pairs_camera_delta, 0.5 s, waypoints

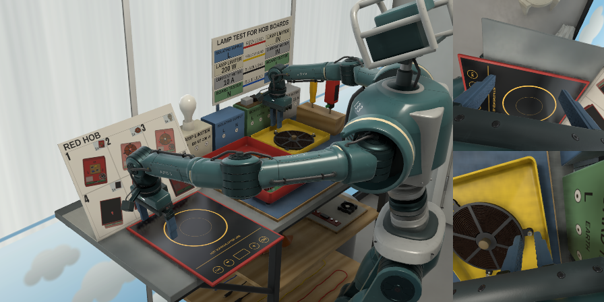R 195 -106 2207, 1 89 46, -72 -32 62, 20. L -180 195 1496, 12 81 57, -71 -33 62, 110. Base. Camera 986, 0 -89 -46

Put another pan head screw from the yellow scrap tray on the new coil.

R: position x=-2 y=+19 z=+11 rotation rx=+0.1 ry=+0.0 rz=+0.0 | base forward=+0 left=+0 turn_left=+0.0
